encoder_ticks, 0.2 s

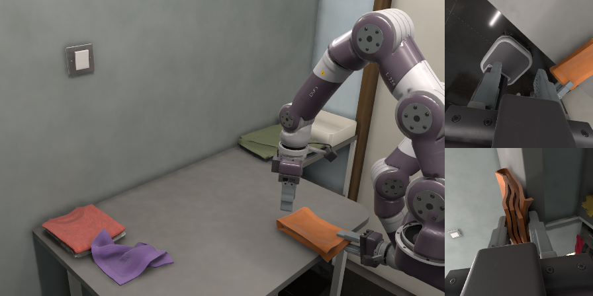R joints -35 88 51 72 36 -104 106, 388 -115 800, 98 -1 -19, -19 -1 -98, 30. L joints -3 21 11 115 0 32 33, 408 174 1059, 0 0 -100, 50 -87 0, 49. Torso joints 807. Base. Camera -150 1007 1667, 62 -66 -43, -72 -69 2
1654,3048,2625,2864,2453,864,3259,30,2018,2289,2176,3360,2045,2411,2420,49,807,0,0,2048

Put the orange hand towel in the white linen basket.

1648,3061,2625,2851,2461,855,3267,30,2018,2289,2176,3360,2045,2411,2420,49,807,0,0,2048
